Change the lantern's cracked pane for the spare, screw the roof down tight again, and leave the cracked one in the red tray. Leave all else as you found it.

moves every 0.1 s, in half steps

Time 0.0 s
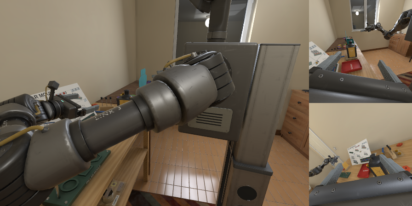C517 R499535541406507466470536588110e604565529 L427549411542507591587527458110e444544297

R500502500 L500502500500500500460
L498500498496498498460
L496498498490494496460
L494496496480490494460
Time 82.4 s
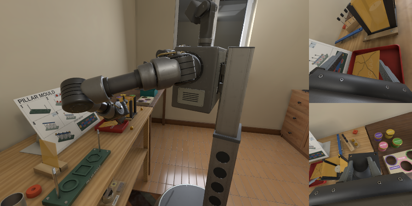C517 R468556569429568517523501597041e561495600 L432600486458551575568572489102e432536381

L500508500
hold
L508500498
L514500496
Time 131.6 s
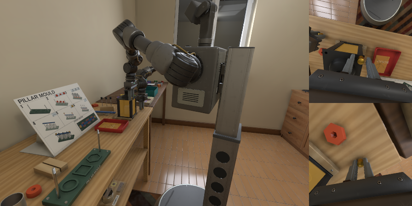C517 R474613566500600500556500583018e525516583 L459577517500600500477500403034e462477461

R478438502500484500500 L500480498
R464430500500472500500 L498462494502498502516
R454428500500464500500 L484458480508490508500
R452430500500462500500 L468468464516480512500
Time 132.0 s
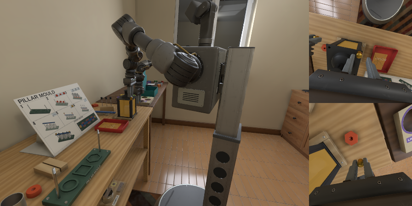C517 R466598566500600500538500592018e522507580 L457570514496600503481502402042e462472457

R450430500500462500500 L458482452520476516500
R450430498502464500500 L456490450522474518500
R450434494502462500500 L454494448522474518500
R454438490500462500500 L456494448522474516500
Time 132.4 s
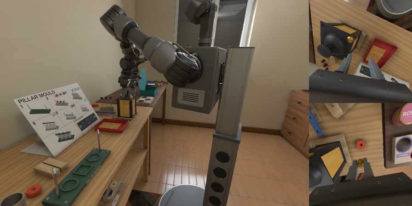C517 R456583566500600500512500599018e516498572 L448567504482597517498517401050e454467443

R454442480500462500500 L454494448522474516500
R454448472500464500500 L454494448524474516500
R456456458500464500500 L454494448526474516500e466498428
R460464448500464500500 L456494446526476514500e460514422
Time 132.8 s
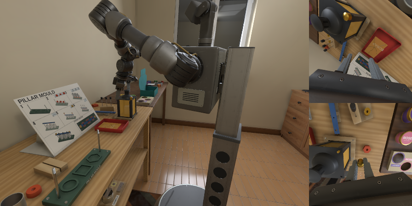C517 R447572559500600500486500599018e509491560 L439566493468590529513535407050e447466429

R462470440500464500500 L456492446526476514500e462518422
R464476438500466500500 L456494448528476512500e472512426
R472482448500474500500 L456492452528478512500
R482490464500476500500 L460492454526480512500e478516432
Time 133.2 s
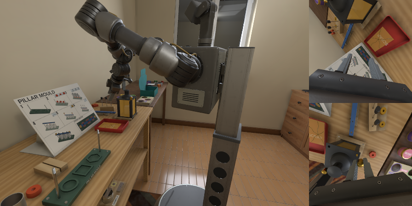C517 R440568548500600500464500593018e503488547 L429564482455580540524554419050e440469414

R492496482500456500500 L468494462520484510500e478524442
R498500496500430500500 L480498474514488506500e484520460
R502502502500414500500 L490500486e494510478
R502502502498412500500 L498500496502498502500
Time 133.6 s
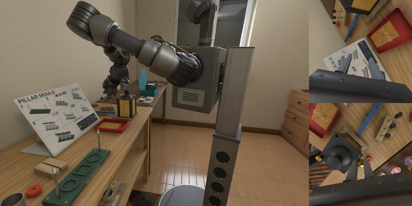C517 R440567546500600500424500565018e502485544 L425563478449575543527561426050e436474405

R502502500498412500500e504490500 L500502500
R500500500500418500500
R500502500500448500500
R500502500500480500500
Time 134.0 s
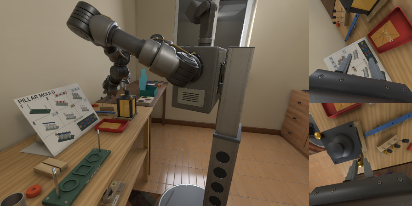C517 R440567546500600500403500524018e503483543 L425563478449574543527561426050e436474405

hold
hold
R500502500500500500500
hold
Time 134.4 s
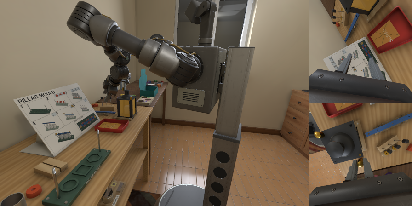C517 R440567546500600500403500523018e503483544 L425563478449574543527561426050e436474405

hold
hold
hold
R502516496
R502528492e498518508
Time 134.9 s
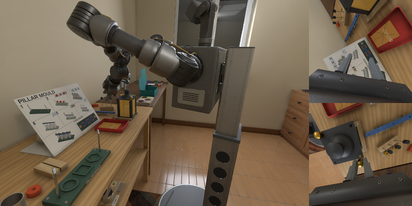C517 R440569546500600500403500523018e502484544 L425563478449574543527561426050e436474405

R500534492e496524508
R498530496e498520506
R500526498500498500500
R500520498
